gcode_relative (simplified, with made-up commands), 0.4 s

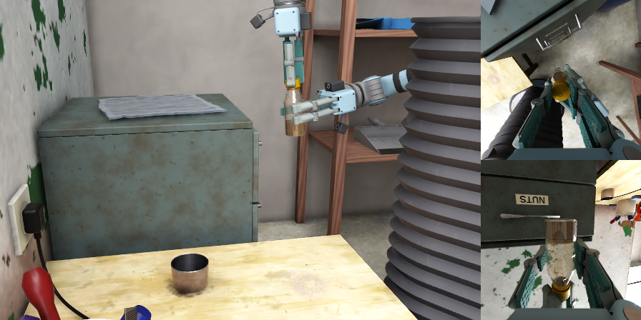R 521 35 223, 39 91 -15, -92 40 3, 45. L 524 40 303, -6 -7 -100, 45 -89 4, 28. Camera -79 860 414, 65 -70 -29, -73 -68 0

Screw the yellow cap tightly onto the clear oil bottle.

T1 G91 G1 X-0.2 Y0.3 Z0.3 A-0.1 B0.0 C-0.2 S83.4
T2 G91 G1 X0.0 Y0.0 Z0.0 A0.0 B0.0 C0.0 S18.2
